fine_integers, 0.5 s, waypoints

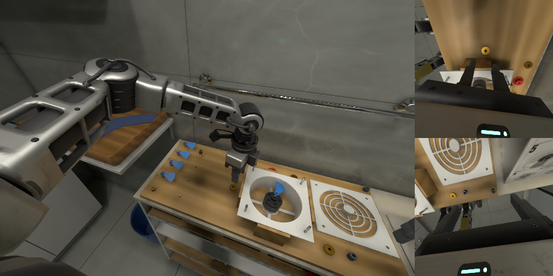R 369 -354 970, 0 0 -100, 0 -100 0, 110. L 454 47 912, 0 -2 -100, 97 -26 0, 35. Base. Camera 120 30 1322, 73 27 -63, 35 -94 0
36870,-35363,96964,-31406,9,-17,11000,45380,4726,91179,24823,19068,-202,3522,0,0,0

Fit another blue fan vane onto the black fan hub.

36873,-35362,97005,-31413,8,-22,11000,44607,11586,90612,12176,28567,-165,3522,-2,0,0
